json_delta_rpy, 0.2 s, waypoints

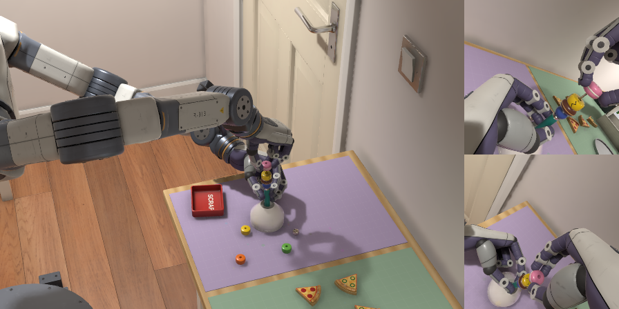R 596 -267 966, 0 0 -100, 95 30 0, 14, tips 15 31 124, 24 60 125, 7 60 125, -10 41 57, -21 40 52. L 602 -263 876, -20 -96 -21, -98 20 -1, 6, tips 15 -35 124, 24 -55 126, 5 -57 125, -10 -43 56, -22 -42 51. Camera 179 -1392 1973, 23 74 -63, 95 -30 -1

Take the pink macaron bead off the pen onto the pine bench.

{"right": {"position": {"x": -13.4, "y": -2.5, "z": 15.2}, "rotation": {"roll": 0.0, "pitch": 0.0, "yaw": -0.5}, "grip": 0.00, "thumb": {"thumb_x": 0.8, "thumb_y": 9.7, "thumb_z": -2.7}, "index": {"index_x": -1.1, "index_y": -6.1, "index_z": -1.7}, "middle": {"middle_x": -0.4, "middle_y": -4.9, "middle_z": -1.9}, "ring": {"ring_x": -0.1, "ring_y": 0.5, "ring_z": -0.5}, "little": {"little_x": 0.2, "little_y": 0.5, "little_z": -0.4}}, "left": {"position": {"x": 0.1, "y": 0.0, "z": -0.2}, "grip": 0.00, "thumb": {"thumb_x": 2.4, "thumb_y": -18.6, "thumb_z": -6.9}, "index": {"index_x": -2.4, "index_y": 10.6, "index_z": -4.4}, "middle": {"middle_x": -0.2, "middle_y": 6.8, "middle_z": -3.0}, "ring": {"ring_x": -0.2, "ring_y": -0.3, "ring_z": -0.2}, "little": {"little_x": 0.4, "little_y": 0.0, "little_z": 0.0}}}
